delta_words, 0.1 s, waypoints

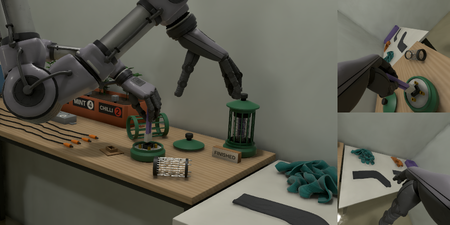R 88 222 1034, 0 100 0, 99 0 12, 96, tips 15 -12 123, 26 105 124, 5 106 125, -16 106 122, -40 102 103. L -53 428 1556, 29 95 9, -80 19 57, 5, tips 15 -41 121, 22 -61 124, 5 -62 125, -12 -57 122, -30 -58 109. Base. Camera 1362, 1 25 97, 100 -4 0

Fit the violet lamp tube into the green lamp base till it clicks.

R right 0 L left 1 down 4 away 1 tipnear 1 tipright 2 close 5t505472485i498521491m500513493r500500500l500500500 B500500500
